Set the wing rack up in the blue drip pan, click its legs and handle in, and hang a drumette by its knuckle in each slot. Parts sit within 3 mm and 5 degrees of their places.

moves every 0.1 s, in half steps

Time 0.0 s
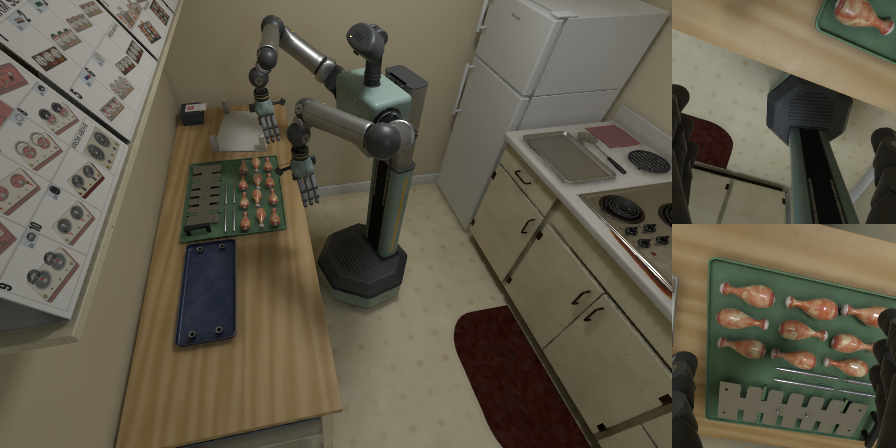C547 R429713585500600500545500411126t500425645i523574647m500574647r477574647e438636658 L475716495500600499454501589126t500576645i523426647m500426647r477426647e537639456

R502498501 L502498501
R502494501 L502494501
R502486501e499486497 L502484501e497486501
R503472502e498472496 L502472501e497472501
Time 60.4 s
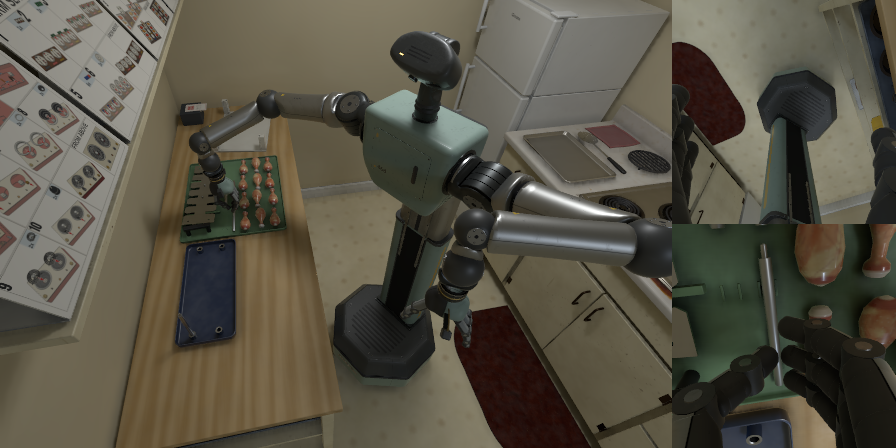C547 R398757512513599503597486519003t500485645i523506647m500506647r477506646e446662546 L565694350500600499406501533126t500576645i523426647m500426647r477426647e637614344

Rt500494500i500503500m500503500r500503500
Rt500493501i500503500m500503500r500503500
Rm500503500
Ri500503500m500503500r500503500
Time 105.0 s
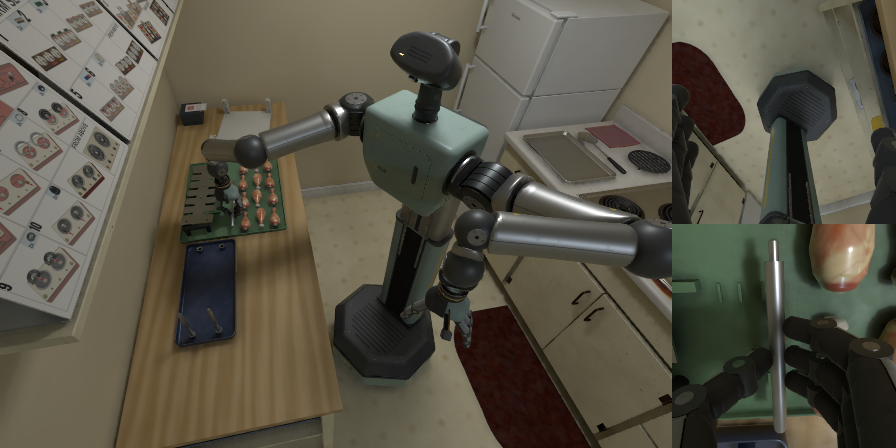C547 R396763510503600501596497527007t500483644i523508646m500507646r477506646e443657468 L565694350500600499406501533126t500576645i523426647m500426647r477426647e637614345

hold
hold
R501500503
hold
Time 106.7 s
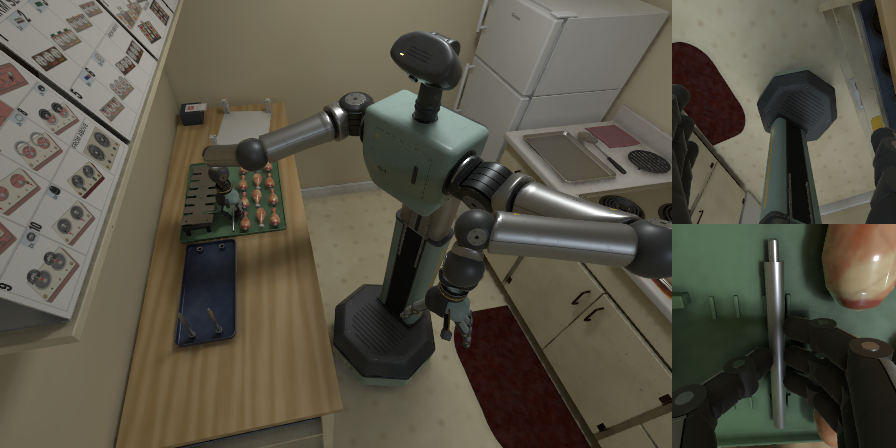C547 R396771510503600501596497527007t500483643i523509646m500507646r477506645e442661470 L565694350500600499406501533126t500576645i523426647m500426647r477426647e637614345

hold
Rt500494500i500503500m500503500r500504500
Ri500501500m500503500r500505501
Rt500496501m500502500r500504501
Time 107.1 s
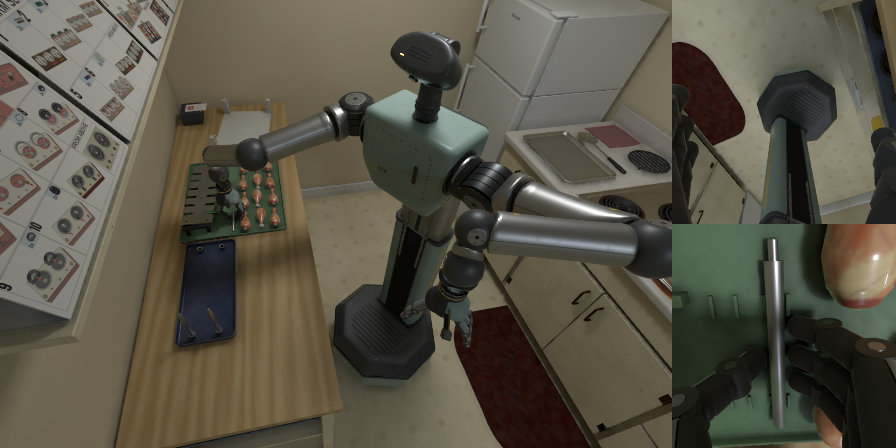C547 R396771510503600501596497527016t500477643i523512646m500511646r477510646e442661470 L565694350500600499406501533126t500576645i523426647m500426647r477426647e637614345

Rt500500501r500502501
Rt500503502
hold
Rt500503502
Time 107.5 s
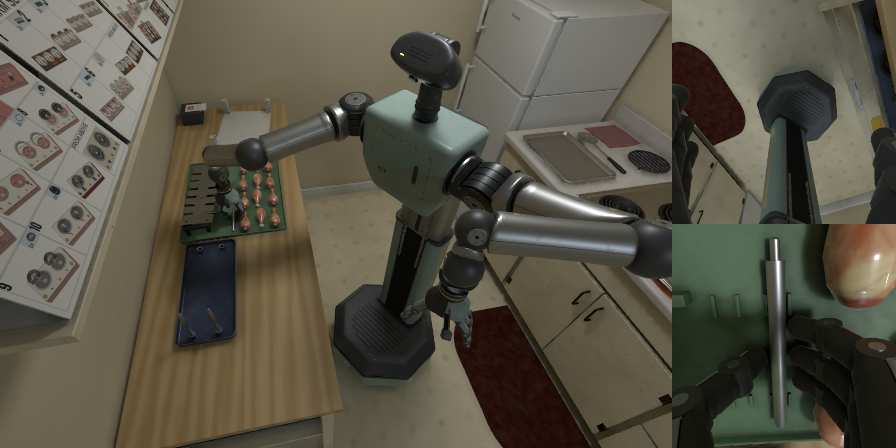C547 R395770510503600501596497527016t500479645i523512646m500512646r477512647e442661470 L565694350500600499406501533126t500576645i523426647m500426647r477426647e637614345

Rt500505501
Rt500505499
R503502502500500500500t500505498
R506500501501500503500t500504496
R506492501500500504500t500501496
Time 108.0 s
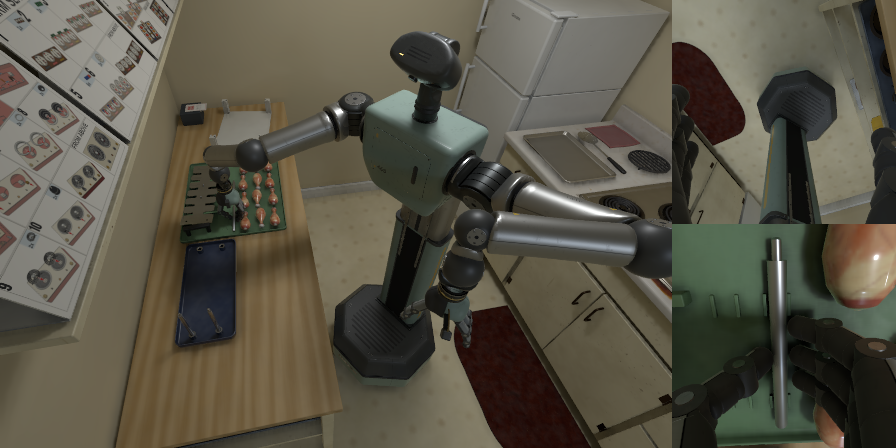C547 R396770510501600501596499527011t500483643i523512646m500512646r477512647e443661469 L565694350500600499406501533126t500576645i523426647m500426647r477426647e637614345

R504480500498504503500t500497496
R503474499499510502500t500496500
R503478499500510500500t500495503m500501500
R500484500500506500500i500501501
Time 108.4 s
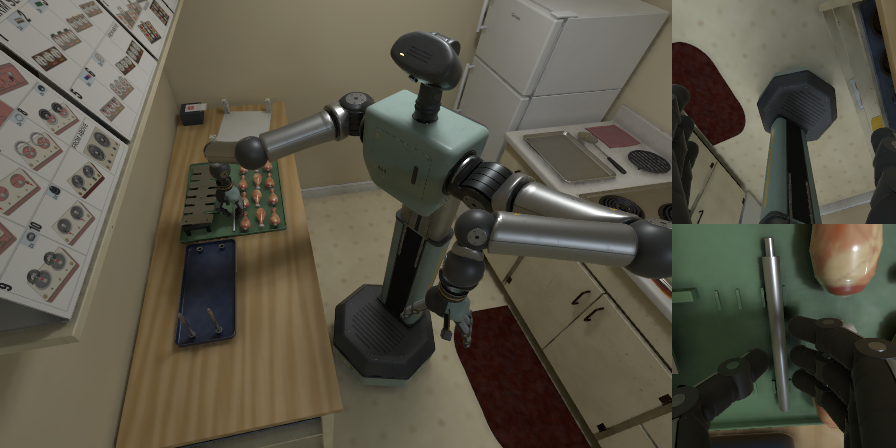C547 R396766510500600500598500522015t500479643i523512646m500512646r477512647e443658467 L565694350500600499406501533126t500576645i523426647m500426647r477426647e637614345

R499490502501504498500r500501500
Rt500499502i500501500
Rt500499501m500500501
hold
R503500502
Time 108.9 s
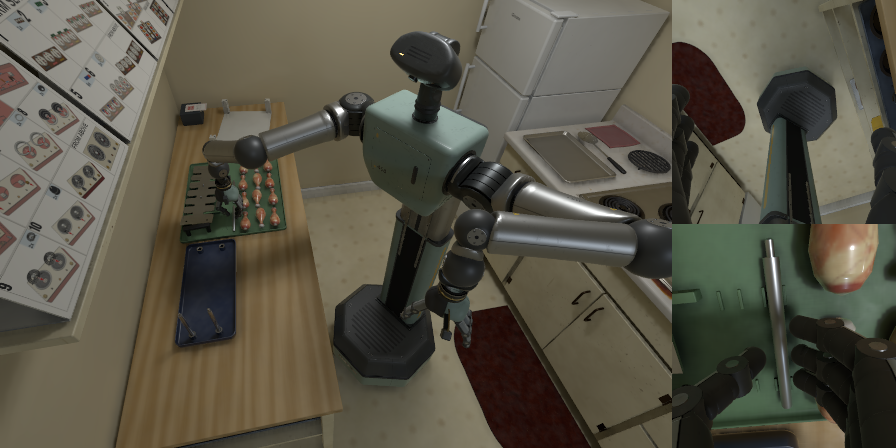C547 R396765510501600501598499521018t500477645i523513646m500513647r477513647e443657468 L565694350500600499406501533126t500576645i523426647m500426647r477426647e637614345

R503510502
R502520501
R500522500
R498516499
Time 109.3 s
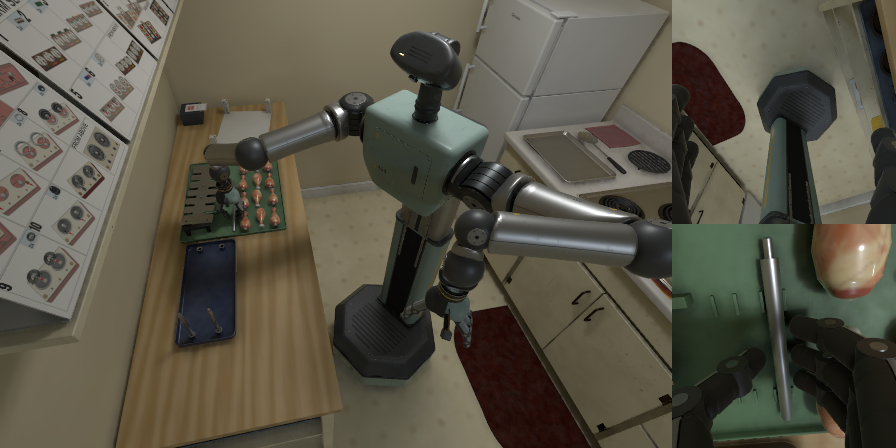C547 R396769510501600501598499521018t500477645i523513646m500513647r477513647e443659468 L565694350500600499406501533126t500576645i523426647m500426647r477426647e637614345

R500508500
hold
hold
hold
R502500501
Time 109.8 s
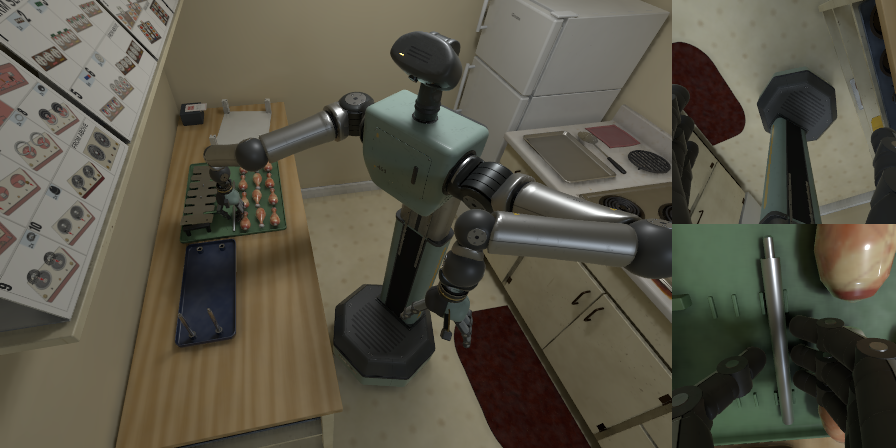C547 R396770510501600501598499521018t500477645i523513646m500513647r477513647e443660469 L565694350500600499406501533126t500576645i523426647m500426647r477426647e637614345

R502504501
R502506501
R501504503
Rt500499501
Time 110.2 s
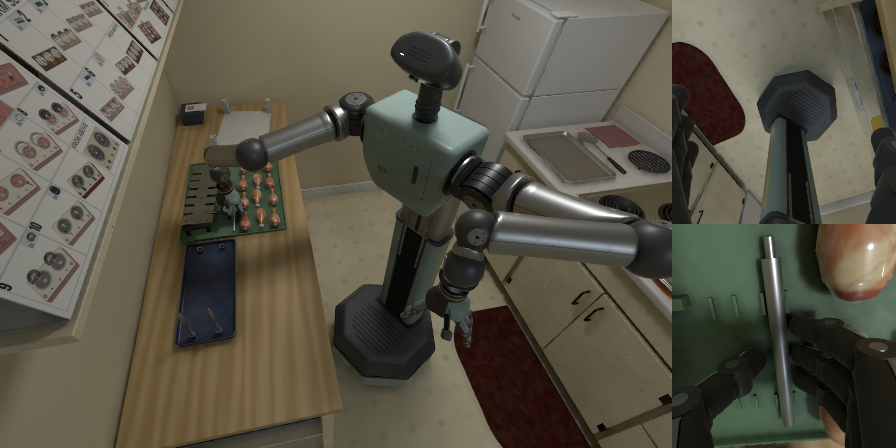C547 R395770510500600501598499521017t500478644i523513646m500513647r477513647e443661469 L565694350500600499406500533126t500576645i523426647m500426647r477426647e637614345

Rm500501499
Rt500498501
hold
Rt500497502i500491498m500490497r500491498
Rt500496502i500487495m500488495r500487495
Ri500488495m500488495r500488495
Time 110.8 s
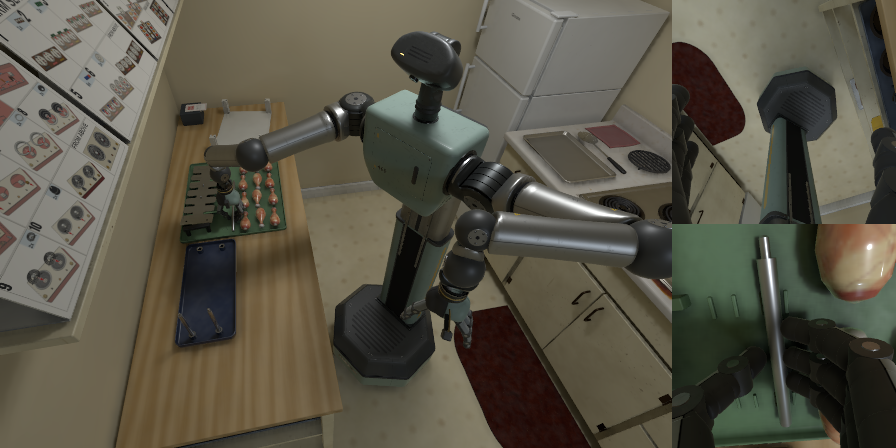C547 R396770510500600501598500521011t500477645i523505644m500505643r477506644e443660469 L565694350500600499406500533126t500576645i523426647m500426647r477426647e637614345

Rt500496501i500491495m500490495r500488494
R499506502i500490494m500489494r500488494
Rt500498499i500489493m500489493r500488493
Rt500500499i500490494m500490495r500490494
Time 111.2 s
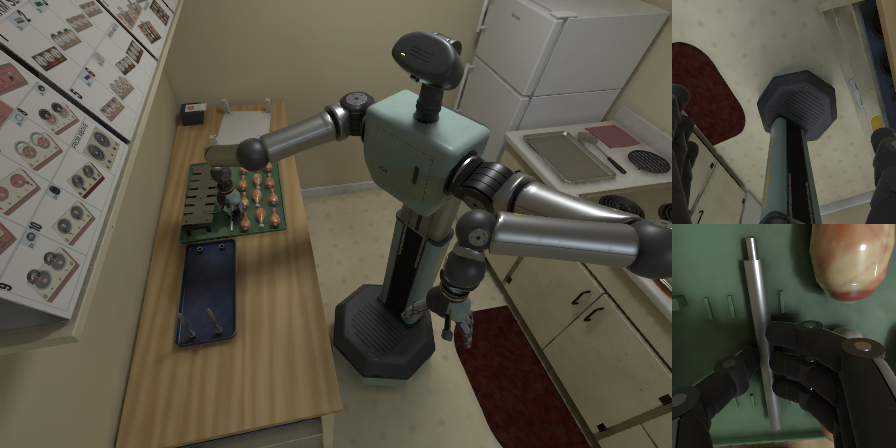C547 R396770510500600501598500521005t500474645i523497639m500497638r477496639e443661469 L565694350500600499406500533126t500576645i523426647m500426647r477426647e637614344

Rt500504498i500493496m500493497r500494495
Rt500508497i500497498m500497500r500497497
Rt500513497i500500501m500500502r500501499
hold
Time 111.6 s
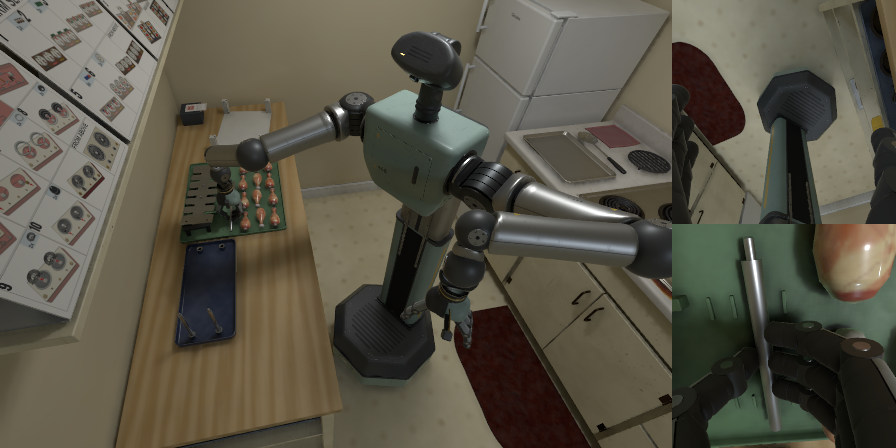C547 R396770510500600501598500521005t500474645i523497639m500497640r477497639e443661469 L565694350500600499406501533126t500576645i523426647m500426647r477426647e637614344

Rt500505500i500504502m500504501r500504502
Rt500507500i500505502m500505501r500504503
Rt500501499i500511506m500511506r500513507
R500506500500500496500t500504499i500508506m500507506r500509506
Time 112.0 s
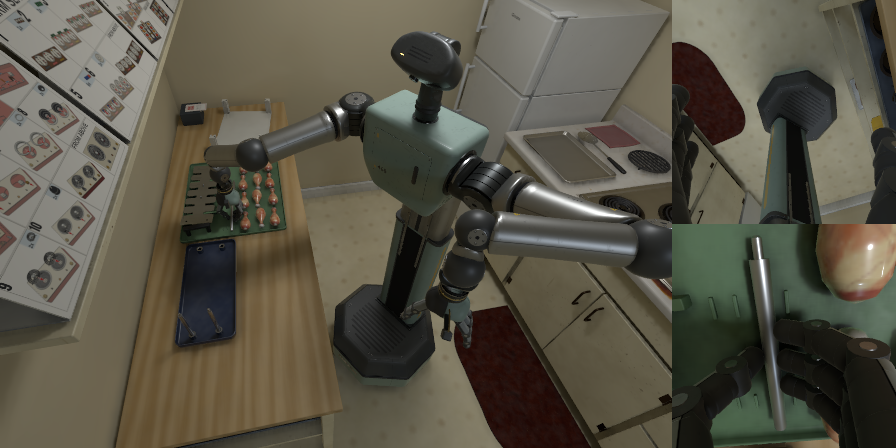C547 R395770510500600501598499521011t500476645i523505643m500505643r477505643e443660469 L565694350500600499406501533126t500576645i523426647m500426647r477426647e637614345

R497506501501500491500i500504503r500505503
R497504501502500489500t500505499i500500501m500499501r500501501
R501504503501500491500t500505499i500498500m500497499r500499500
R503506502501500494500t500506499i500497500
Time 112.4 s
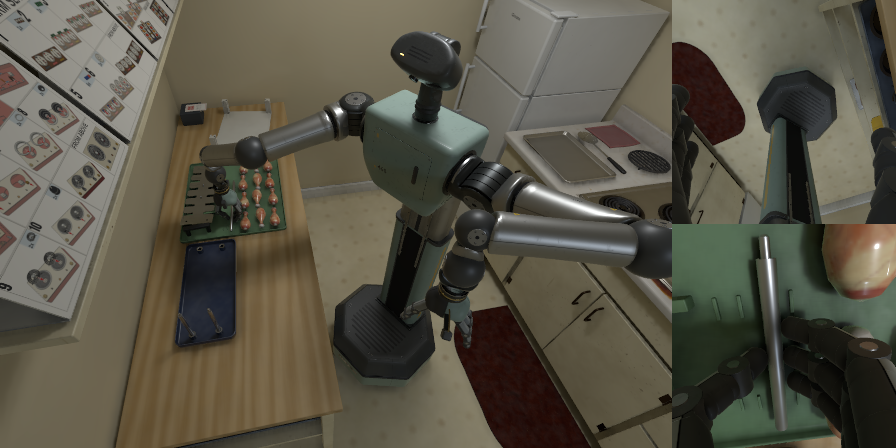C547 R394770510506600502598494520010t500479644i523507646m500507646r477508645e442661472 L565694350500600499406501533126t500576645i523426647m500426647r477426647e637614345

Rt500506499i500497499m500497499r500498500
R508506502i500497499m500497499
Rt500506499m500496499r500498500
R508506502499500497500
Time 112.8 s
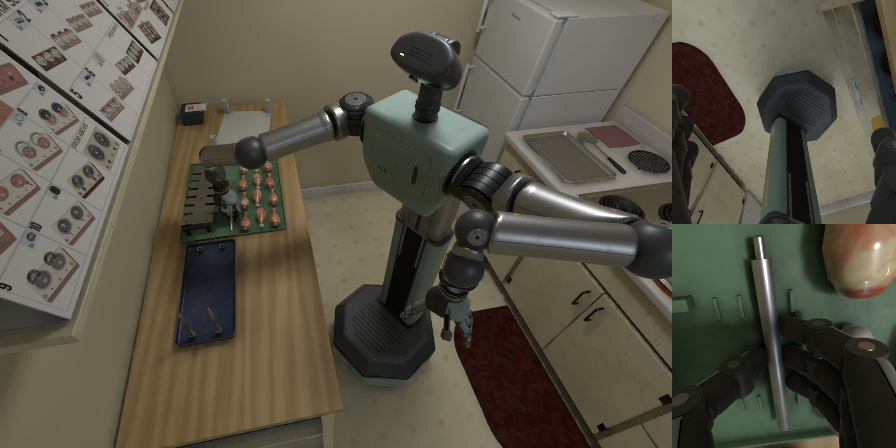C547 R394770510506600502598494520009t500479644i523506646m500506646r477507646e441661472 L565694350500600499406501533126t500576645i523426647m500426647r477426647e637614345

hold
Rt500507498
hold
R508506502t500508498i500497499r500498499
R508502502t500509498m500496499
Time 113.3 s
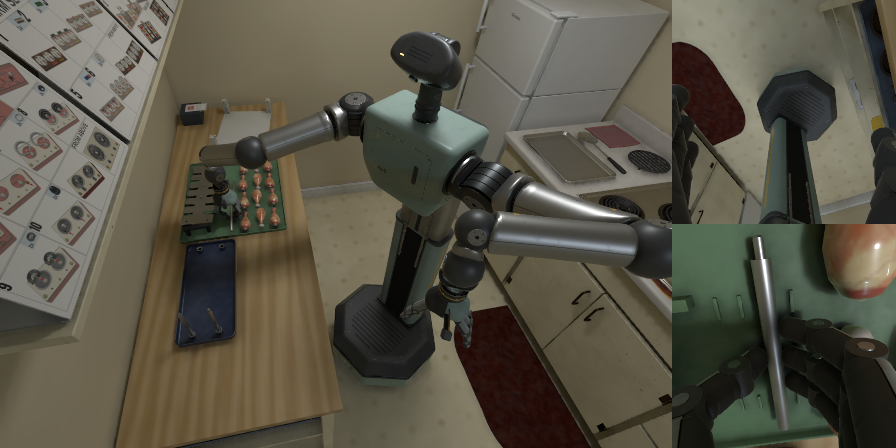C547 R394770510506600502598494520008t500480644i523505646m500505646r477506646e441661472 L565694350500600499406501533126t500576645i523426647m500426647r477426647e637614345

R508496502
R508482502t500509497i500497499m500495498r500497499
R503462502i500495498
R504446500m500494497r500495498
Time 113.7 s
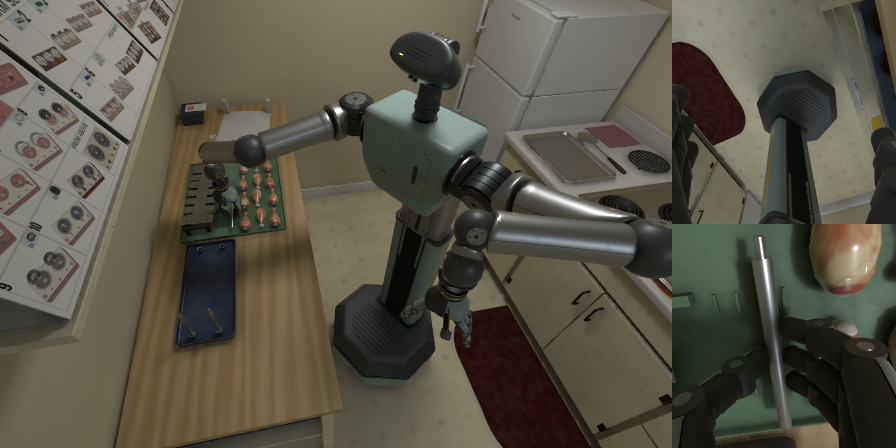C547 R395765510507600502598493520007t500481644i523505646m500506646r477507646e442659471 L565694350500600499406501533126t500576645i523426647m500426647r477426647e637614345

R504438500e501458487
R504448500e501460491
R503466502e500476496
R502484501
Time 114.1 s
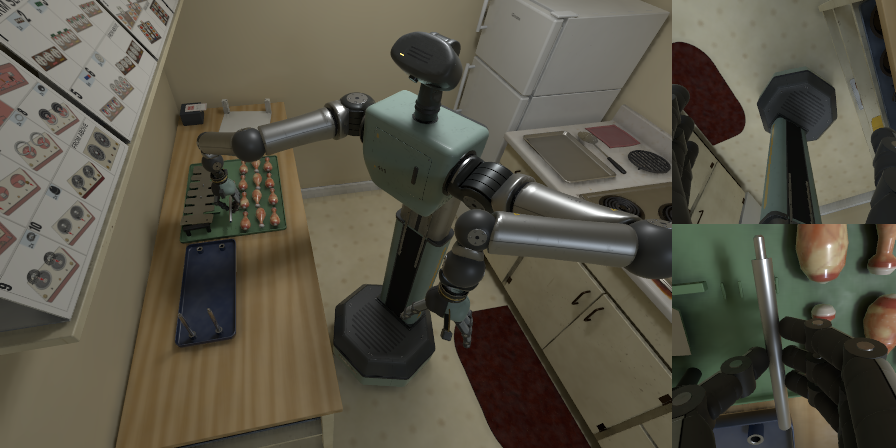C547 R396756510507600502598493520007t500481644i523505646m500505646r477506646e442651468 L565694350500600499406501533126t500576645i523426647m500426647r477426647e637614345

hold
hold
hold
hold
R502498504e506526494
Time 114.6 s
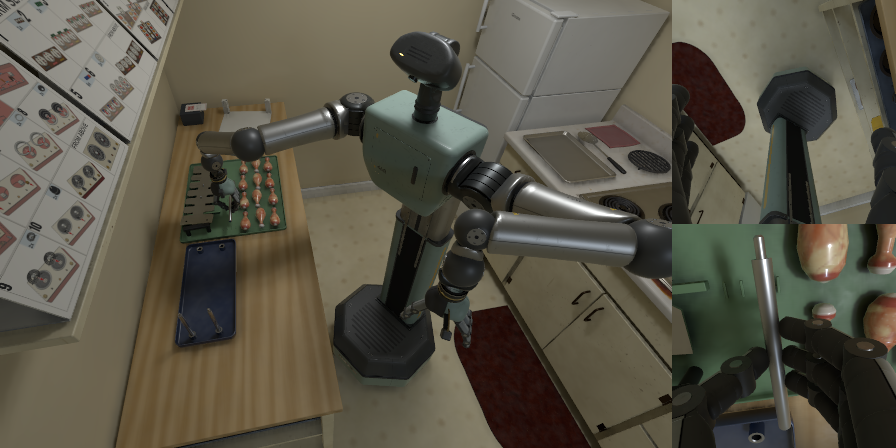C547 R396756510507600502598492520007t500481644i523505646m500505646r477506646e442651468 L565694350500600499406501533126t500576645i523426647m500426647r477426647e637614345

Re507546492
R501498503e512552491
Re512552495
R499498502499500502500e514554496
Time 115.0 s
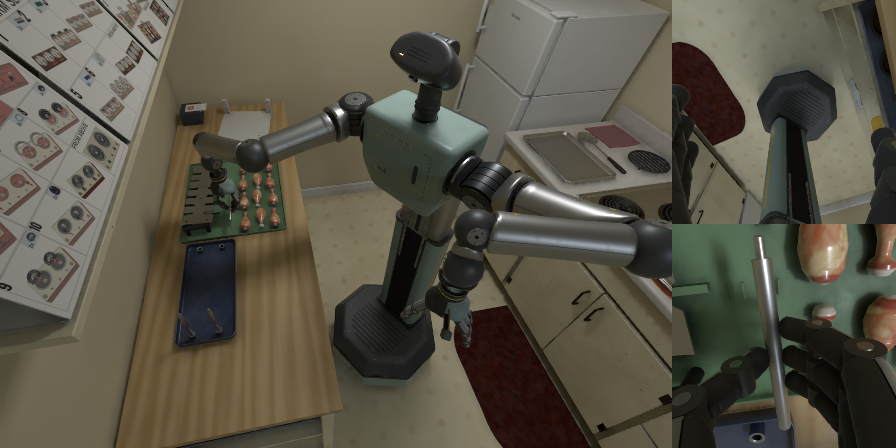C547 R396756510508600502598492521007t500481644i523505646m500505646r477506646e444661467 L565694350500600499406501533126t500576645i523426647m500426647r477426647e637614345

R501490503e508534498
R503474502e503500495
R504452498509504501500e507476476
R502432489521508503500
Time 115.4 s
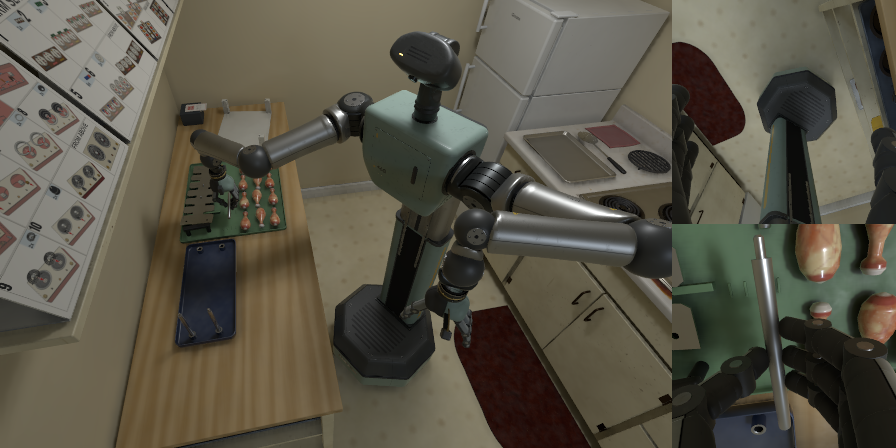C547 R396750510507600505598492519007t500481644i523505646m500505646r477506646e446663464 L565693350500600499406501533126t500576645i523426647m500426647r477426647e637614345

R498440480536512505500
R494466474553516508500
R493488468561516510500
R490496469562514512500
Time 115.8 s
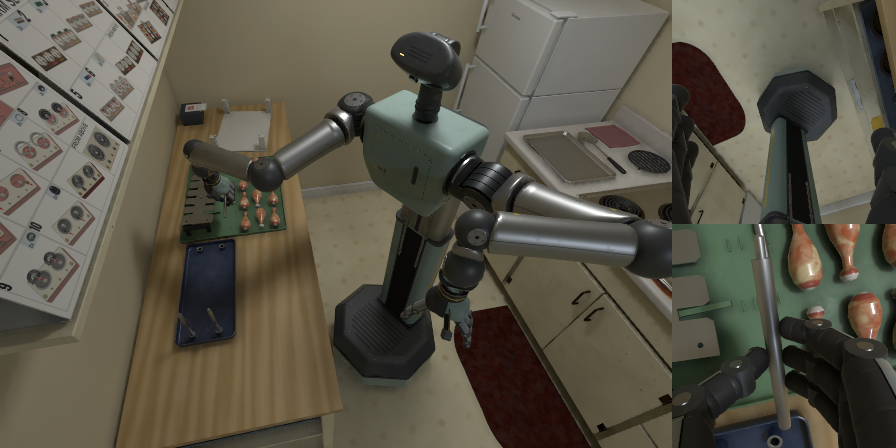C547 R395742505503593538600494506007t500481644i523505646m500505646r477506646e457665448 L565694350500600499406501533126t500576645i523426647m500426647r477426647e637614345

R489498471563508518500
R490498473562502520500
R492498470561498521500
R489496471562492524500
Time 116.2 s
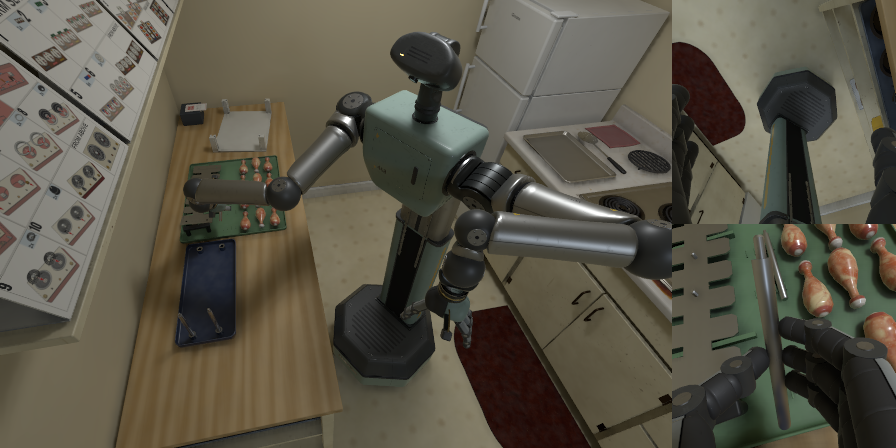C547 R392741498493566575600507502007t500481644i523505646m500505646r477506646e469675441 L565694350500600499406501533126t500576645i523426647m500426647r477426647e637614345

R491498472560484525500
R491498472556478523500
R490498473552472523500
R491498476545468521500t500509497m500495498r500497499
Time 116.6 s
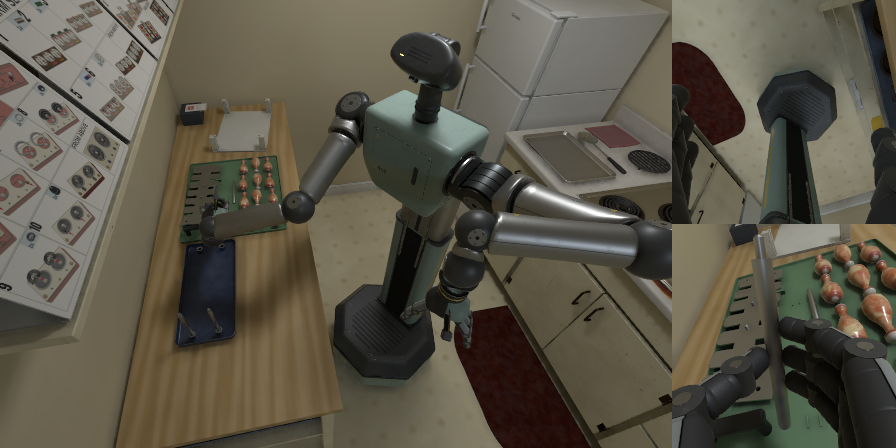C547 R389739492472527592595521523007t500481644i523505646m500505646r477506645e479688440 L565694350500600499406501533126t500576645i523426647m500426647r477426647e637614345

R495498485530476512500e534558522
R498498496e501532526
R498498503502498501500e481516526
Re476512526
